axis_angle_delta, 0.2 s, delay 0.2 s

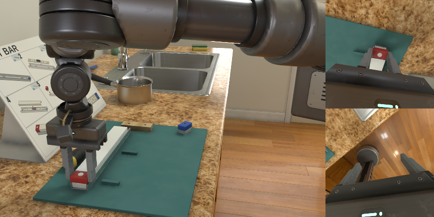R 409 -376 313, 0 0 -100, 0 -100 0, 110. L 483 428 40, 1 0 -100, 93 36 1, 39. Camera -13 859 427, 52 -78 -35, -83 -55 0

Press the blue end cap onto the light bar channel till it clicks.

right position: 0.0 0.0 0.0
left position: 0.0 0.0 -0.1; rotation: -0.77 0.41 -0.49 0.1; gripper: 5.4
